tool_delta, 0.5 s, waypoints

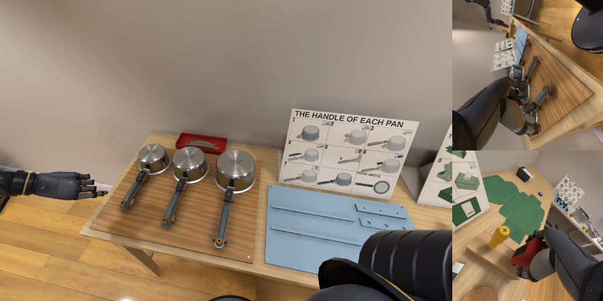R 914 480 104, 0 100 0, 99 0 -14, 58, tips 18 15 125, 22 89 126, 3 88 126, -13 85 122, -28 92 108. L -431 522 327, 16 82 55, -98 6 20, 51, tips 15 -1 124, 15 -92 125, 6 -43 75, -10 -40 66, -21 -39 59. Base. Head -23 46. Camera 1435, 0 72 70, 100 0 0

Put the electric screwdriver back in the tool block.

R501480421500500500514t499488500i499502499m500502499r501505500l500501500 L500500500500500500501t501500501i500500500m500500500r500500500l499500500 B500500500 E500500
